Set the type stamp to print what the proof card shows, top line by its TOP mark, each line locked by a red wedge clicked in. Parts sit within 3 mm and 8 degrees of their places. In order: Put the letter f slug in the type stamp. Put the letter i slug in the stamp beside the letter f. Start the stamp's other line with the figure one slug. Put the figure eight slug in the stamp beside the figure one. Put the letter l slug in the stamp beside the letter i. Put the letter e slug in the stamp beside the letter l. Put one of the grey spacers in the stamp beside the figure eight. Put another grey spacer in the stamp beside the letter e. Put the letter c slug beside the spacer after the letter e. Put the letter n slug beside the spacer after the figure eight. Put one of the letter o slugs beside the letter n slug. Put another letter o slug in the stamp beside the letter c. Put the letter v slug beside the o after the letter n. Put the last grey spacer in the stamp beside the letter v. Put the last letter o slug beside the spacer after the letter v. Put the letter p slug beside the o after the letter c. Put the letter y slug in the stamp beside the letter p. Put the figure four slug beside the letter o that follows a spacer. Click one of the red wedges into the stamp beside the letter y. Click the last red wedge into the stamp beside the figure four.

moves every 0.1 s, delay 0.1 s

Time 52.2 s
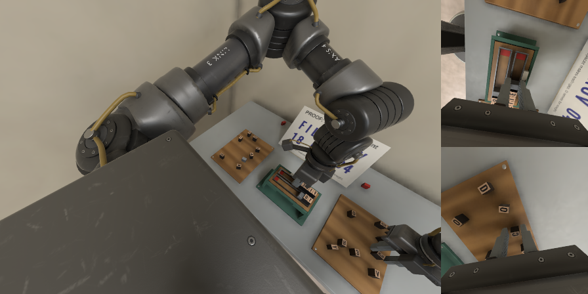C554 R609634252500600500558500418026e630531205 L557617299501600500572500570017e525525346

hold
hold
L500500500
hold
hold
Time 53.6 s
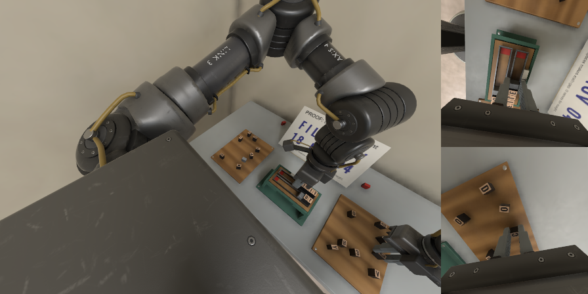C554 R609632251500600501558501418017e630530204 L558616299501600500572500570021e525523345

R478460519499489500500 L478481513500507500500
R465461532499479499500e479467535 L466490521499512499500
R457468541500470500500e474470544 L461502525498518499500
R453475544500462500500 L460511526498522499500
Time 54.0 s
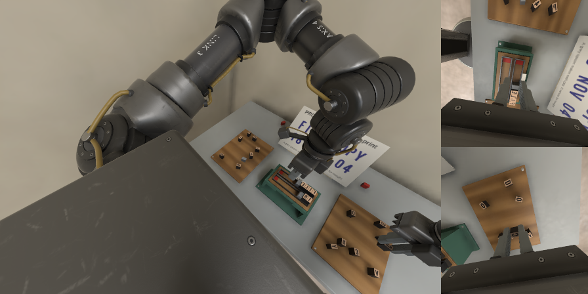C554 R602617258500600500569500427017e625519210 L551609303501600499577500563021e517518351

R453481543500458500500 L461516524498525499500
R452484543500456500500 L461519522497526499500
R452487544500455501500 L462520521497526499500e462518529
R451490545500455501500 L462521522497526500500
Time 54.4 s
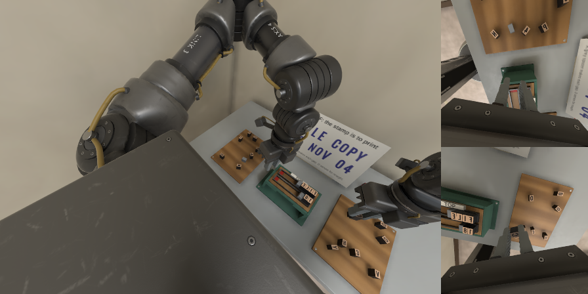C554 R586609273501600500595499468017e613510229 L537614312502600496592499539021e503523363

R452494544500455500500e457492544 L463521521497526500500
R457498540501456500500e457494540 L467520519497525500500
R464502534501460500500 L472518515497524500500
R472505525500467501500 L479515511498520500500
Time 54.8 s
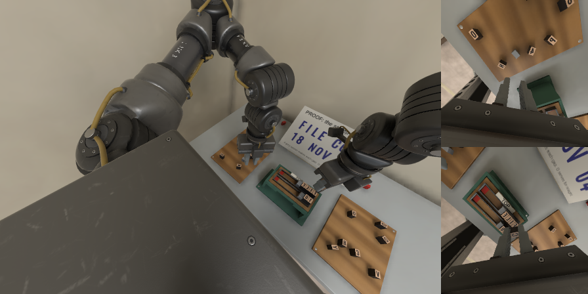C554 R565606293501600500593500536017e596507247 L521623321500600490600500500021e487531373

R482506516500476501500 L486511507499514500500
R489506510501484500500 L492507505500509500500
R494504505501492500500 L496504502
R497502503 L498502501500502500500
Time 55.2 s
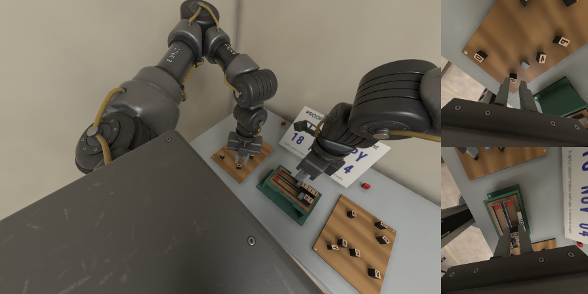C554 R556608301500600500574500567017e587508255 L514628325498599488598499478021e480537376

R499501501500499500500
hold
hold
hold
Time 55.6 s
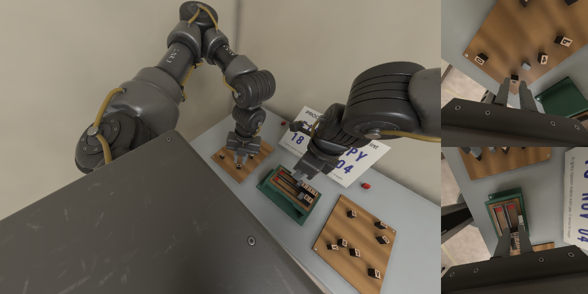C554 R555609302500600500572500570017e586509256 L514629325498599488597499476021e480537377

hold
R500506500 L500504499500500501505
R500512500 L500508499500499501500
R500515500500500501500 L500511499
R501514500 L500511499
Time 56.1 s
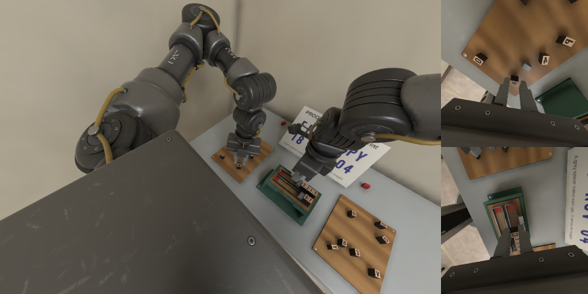C554 R555611302500600500572500570017e587510257 L514630325497599488597500477021e481539377

R500512499 L500509499
R500509499 L500507499
R501506499 L499504499
R501504498
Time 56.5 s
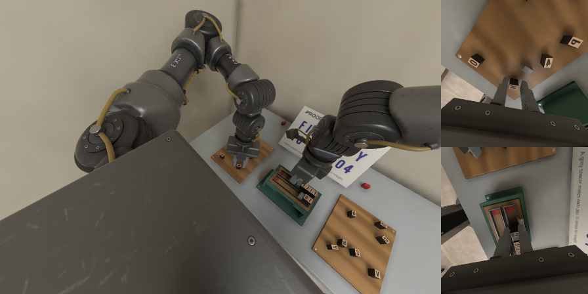C554 R555616301500600500572500570017e588514258 L514634325497599488597500477026e482542377

L500500500
R501500499
hold
hold
hold
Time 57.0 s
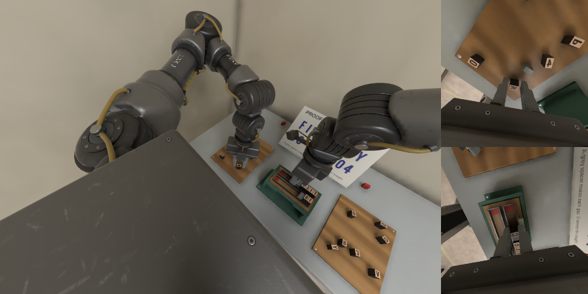C554 R556617301500600500572500570017e588515258 L514634325497599488597500477026e482542377

R500500500500500500510 L500500500500500500474
R500500500500500500504
hold
hold
hold
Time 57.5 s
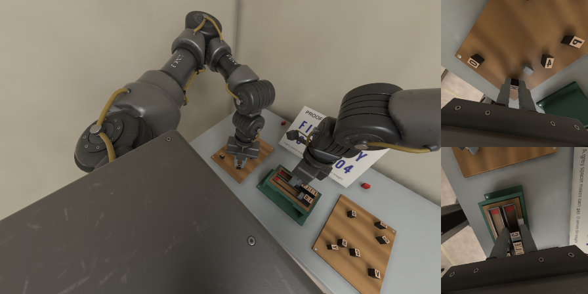C554 R556617301500600500572500570026e588515258 L514634325497599488597500477017e482542377

hold
R500498500 L500499500
R500495500 L500496500
R502488498 L500489501
R506480495 L500480502
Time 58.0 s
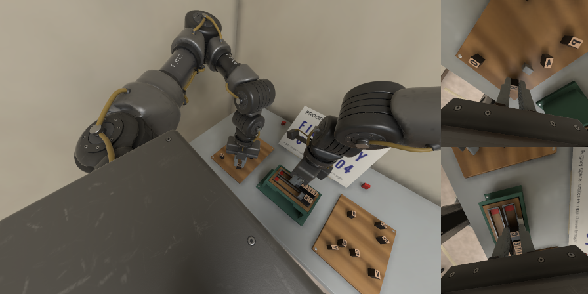C554 R556616301500600500572500570021e588514258 L514633325497599488597500477017e481542377

R518479487500505500500 L504469499e497472496
R535487476500513500500 L511461494e503464492
R548497467500525500500e538495464 L520459487500498500500
R554504463500536500500e541502461 L528464479500493501500
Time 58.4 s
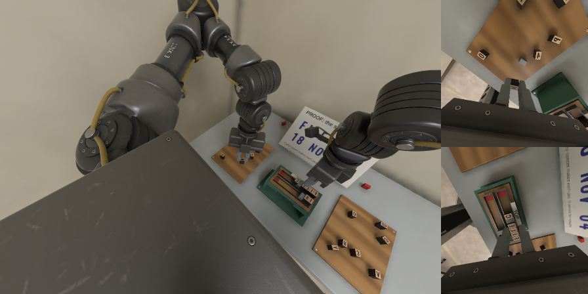C554 R563609296500600500577500564021e594509250 L516623324498599488597500477017e481532375

R554508464500545500500e541507460 L534471472500485501500
R552512465499549500500e539513460 L536479469500478500500
R551514465499553500500e537515459 L538483467500473500500
R550516465500554500500e534517458 L539487467499470500500
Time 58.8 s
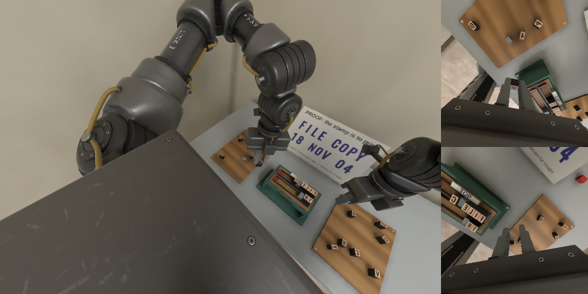C554 R586613280499600500600501503021e610511235 L529610313500599489600500500017e492521368

R550518465500554500500e531519457 L540491466499469500500
R548520467500553500500e526521461 L538496467500468500500
R542521472499551500500 L534499470500469499500
R535520476499548500500 L529502475500471499500
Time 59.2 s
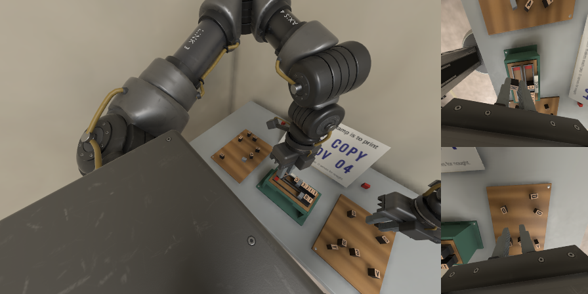C554 R603619268499600501581501442021e622519218 L543607301503599489593501537017e508517357

R526518482499539499500 L522504481500476499500
R517514489500528499500 L515504487500483500500
R510510494500518499500 L509504492500489500500
R505506497500510500500 L505503496
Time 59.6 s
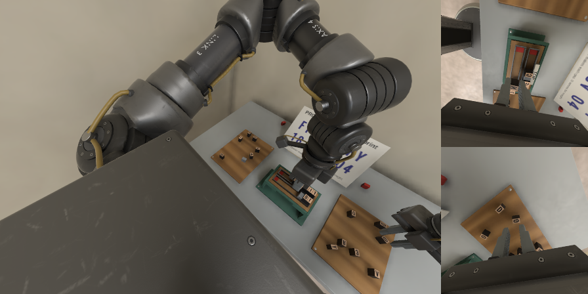C554 R615627260500600500535500406021e628527209 L553608293507599491574501567017e518518349

R502503498 L502502498500498499500
R501501499500501500500
hold
L500500500
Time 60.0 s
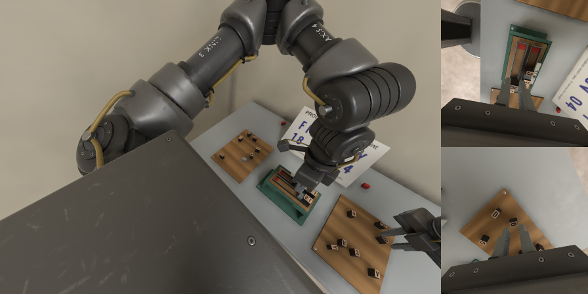C554 R616629259500600500529500404021e629529207 L554609292508599491572500569017e520519348

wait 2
R500504501500500500505 L499506500500500501500
R500508501 L499512500
R500512500 L499515501
R500512500500499499500 L500514501
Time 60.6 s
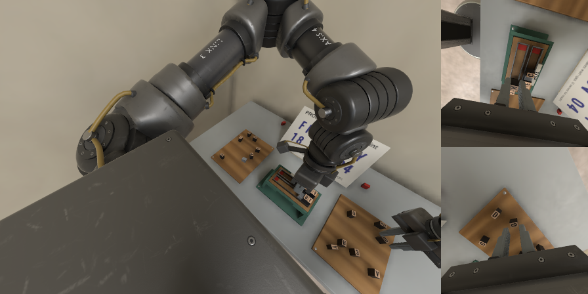C554 R617630260500600500529500404023e629530208 L554611292507599491572501569017e521521348

R500511500e500504504 L500512500
R500507500 L500509500
R500504500 L501505499
L501503498
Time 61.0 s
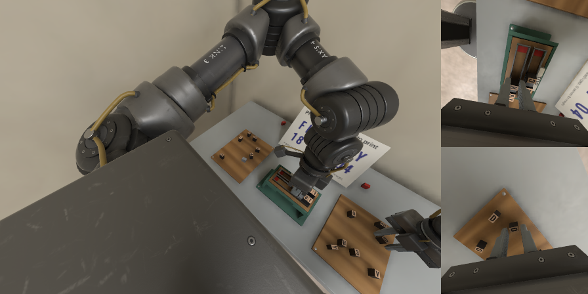C554 R617634260500600500530500405026e629532209 L554616292507599491572501569017e522525348

L501502498
hold
hold
R499500500500500500474 L500500500500499500510
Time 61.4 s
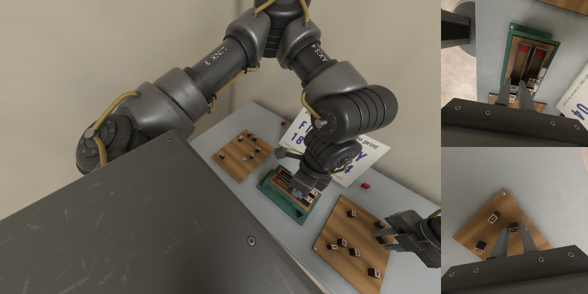C554 R617635260501600500530500405026e629532209 L554617291508599491572501569017e523525348

L500500500500499500504
R500500500
hold
hold
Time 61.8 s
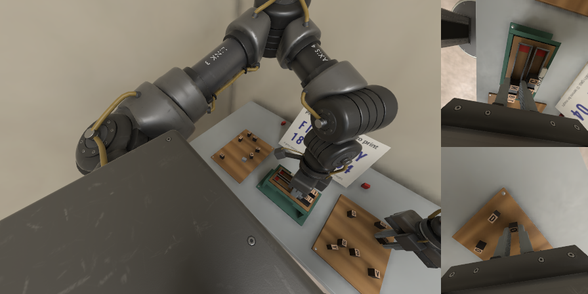C554 R617635260501600500530500405017e629532209 L554617291508599491571500570021e523525348

hold
R500499500
R500496500 L500497500
R500491500 L499493500
R499481500 L496484502
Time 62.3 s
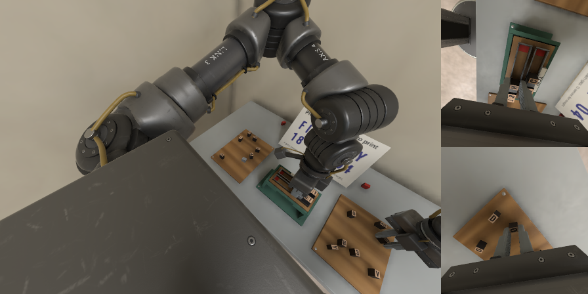C554 R617634260500600500530500405017e629532209 L554616291508599491571501570021e523525348

R496470502500501500500 L490479507500501500500
R482461509500505500500 L476484520500507500500e473484517
R466459518500510500500 L461495532500514500500
R452464526499516500500e481474530 L452505539500522500500
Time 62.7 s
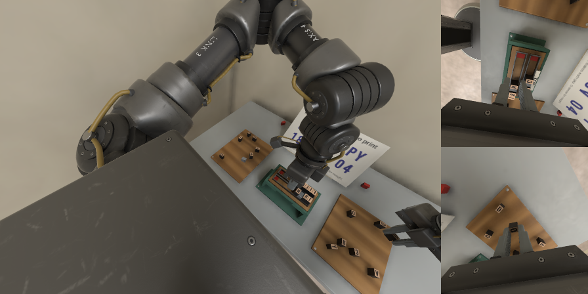C554 R612622262500600501526501403017e627525209 L548610297507599491575500566021e517520352

R446472529499522501500e478478537 L450510540500529500500
R444478530499526501500 L451513538500535500500
R444483529500528501500 L452514536500538501500
R442486529500529500500 L453516536500539501500
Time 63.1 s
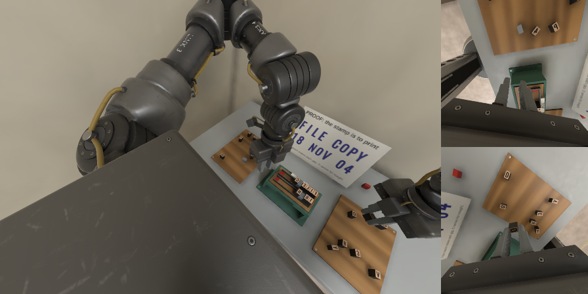C554 R592610273500600500495500400017e620516221 L529614311504599489595500530021e498523366

R442489530500529500500 L452518538500540501500
R442492531500529501500e466496544 L453519537500540500500e447519520
R444496529500529501500 L455519535500539500500e450518515
R453500524501527500500 L463517529500536500500e459510509
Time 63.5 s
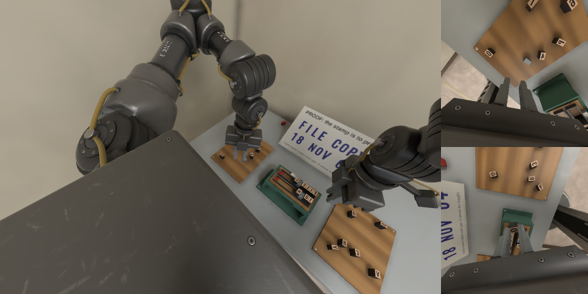C554 R569606285500600499457500410017e607514240 L510621326497599488597500476021e477531376

R462504519501524500500 L470515523500533500500e470504504
R474505514501518501500 L480511517501525500500
R482506509500513501500 L486508512501518500500
R490505505500507500500 L492506507500510500500
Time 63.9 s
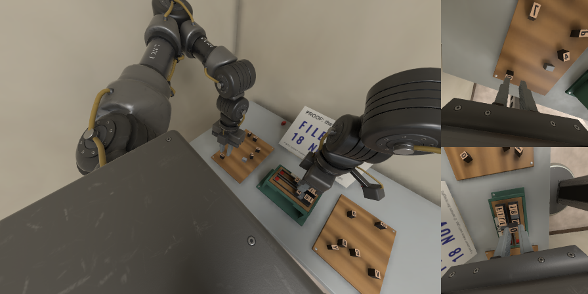C554 R555608293500600500432500427017e596515252 L499627335493599490580500440021e463534379

R495503503500503500500 L496503504500505501500
R498501502 L498501501
R499501500 L500500500
L500500500500500500500
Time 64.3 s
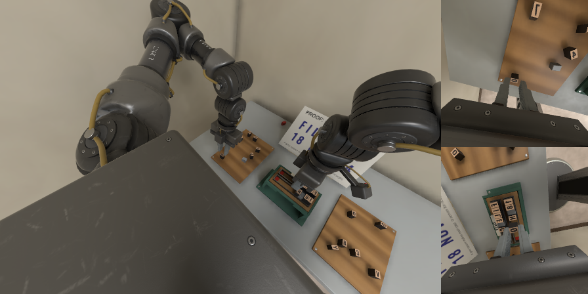C554 R552609294500600500429500430017e594517255 L497628337491599491575501434021e461536379

R500500500500501500500
hold
R500500500
hold
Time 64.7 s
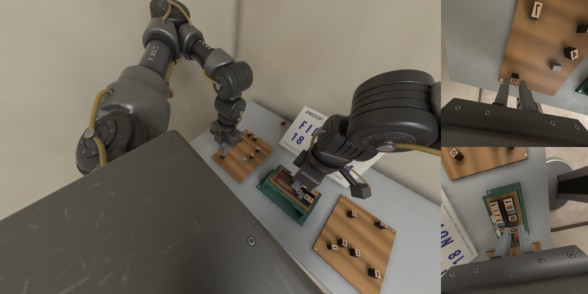C554 R552609294500600500428500431017e594517255 L497628337491599491575500434021e461536379

hold
R499506500 L501504500500500499505
R499512501 L501509500
R499515501 L501512500
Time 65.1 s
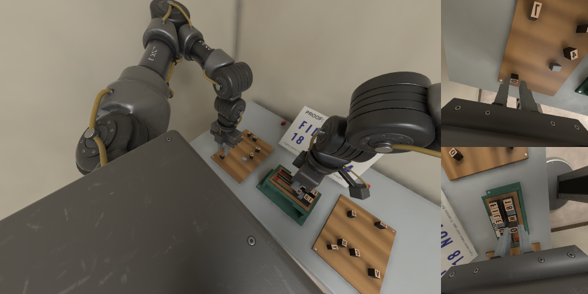C554 R552611294500600500428500431017e594518256 L497629337492599491575500434026e461536380

R500514501 L500512500
R500512500 L499510499
R500509499 L499508499
R501506498
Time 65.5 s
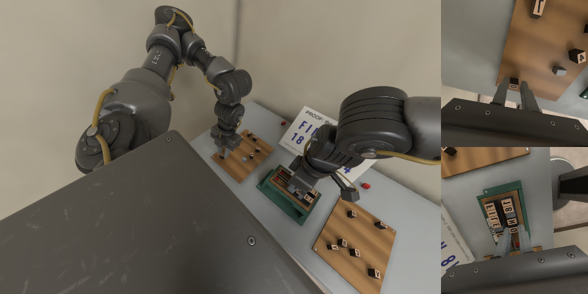C554 R552616294500600500428500431017e594522257 L497633337492599491575500434026e461540380

R502503498 L500502500
hold
R501500499
hold
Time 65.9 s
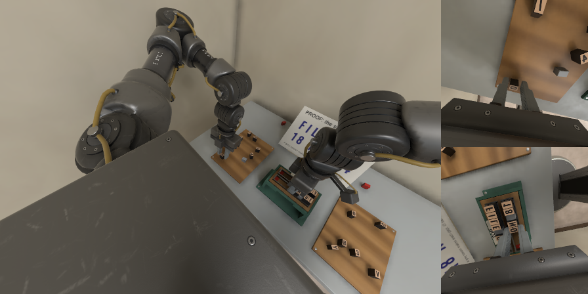C554 R552617294500600500428500431017e595523257 L497634337492599491575500434026e462541380

hold
hold
R500500500500499500510 L500500500501500500474
R500500500500499500504
hold
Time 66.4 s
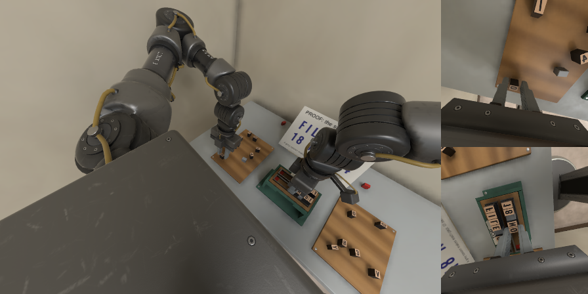C554 R552617294500600500428500431017e595523257 L497634337492599491575500434026e462541380

hold
R500499500 L500498500
R500496499 L501495500
R501489497 L502489499
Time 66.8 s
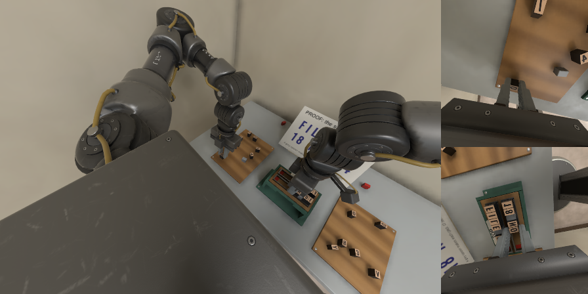C554 R552617294500600500429500430021e595523257 L497634337492599492575500434017e462541380

R504480494 L505480498
R514479484 L514471493500497500500e509475496
R527486470500499500500 L526465485500491500500e523468492
R537497458500496500500 L537466478500483500500e534468489
